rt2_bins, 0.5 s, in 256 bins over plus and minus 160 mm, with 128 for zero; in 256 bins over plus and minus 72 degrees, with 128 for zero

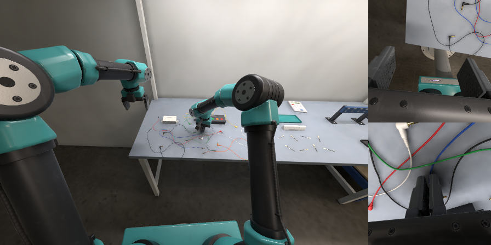R 662 -169 20, -4 1 -100, 39 92 -1, 5. L 612 212 266, 0 0 -100, -7 -100 0, 94. Camera 53 -4 657, 73 -4 -68, -5 -100 0

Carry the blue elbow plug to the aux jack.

0 125 130 143 114 97 130 255 128 128 128 128 128 128 0
